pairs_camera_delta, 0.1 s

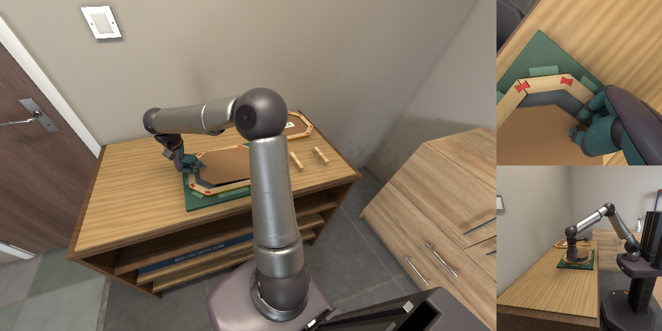R -180 7 716, 72 24 65, -61 66 43, 0, tips 17 41 123, 18 54 125, 6 45 62, -10 43 56, -22 42 51. Base. Camera 603, 0 -68 -73

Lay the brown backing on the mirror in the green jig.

position x=-15 y=+3 z=-3 rotation rx=-0.1 ry=-0.3 rz=+0.3 thumb thumb_x=+3 thumb_y=+19 thumb_z=-8 index index_x=+2 index_y=-21 index_z=-11 middle middle_x=+0 middle_y=+0 middle_z=+0 ring ring_x=+0 ring_y=-1 ring_z=+0 little little_x=+0 little_y=+0 little_z=+0 | base forward=+0 left=+0 turn_left=+0.0
